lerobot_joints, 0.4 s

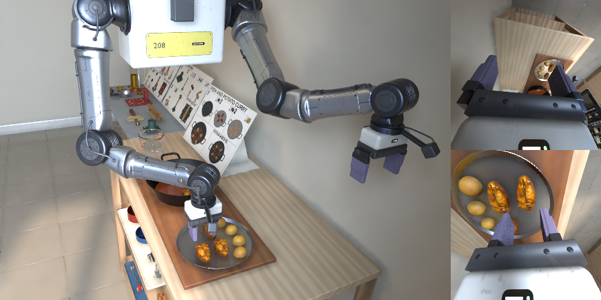R joints 15 9 -48 86 17 -90 46, 388 -44 98, -1 0 -100, 0 -100 0, 48. L joints 54 -8 20 62 -23 -112 -15, 666 258 387, 0 1 -100, 0 -100 -1, 94. Torso joints 760. Base. Camera 1157 -384 786, -79 41 -45, 44 90 5
{"right_j1.pos": 14.7, "right_j2.pos": 9.1, "right_j3.pos": -47.5, "right_j4.pos": 86.1, "right_j5.pos": 17.2, "right_j6.pos": -89.9, "right_j7.pos": 45.8, "right_grip.pos": 51, "left_j1.pos": 54.3, "left_j2.pos": -8.4, "left_j3.pos": 20.3, "left_j4.pos": 61.9, "left_j5.pos": -23.3, "left_j6.pos": -111.8, "left_j7.pos": -14.7, "left_grip.pos": 100, "t1.pos": 760.1, "forward.pos": 0.0, "left.pos": 0.0, "turn_left.pos": 0.0}

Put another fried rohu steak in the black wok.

{"right_j1.pos": 14.9, "right_j2.pos": 9.0, "right_j3.pos": -47.7, "right_j4.pos": 85.1, "right_j5.pos": 17.2, "right_j6.pos": -88.9, "right_j7.pos": 45.2, "right_grip.pos": 51, "left_j1.pos": 54.3, "left_j2.pos": -8.4, "left_j3.pos": 20.3, "left_j4.pos": 61.8, "left_j5.pos": -23.3, "left_j6.pos": -111.8, "left_j7.pos": -14.7, "left_grip.pos": 100, "t1.pos": 760.1, "forward.pos": -0.1, "left.pos": 0.0, "turn_left.pos": 0.0}
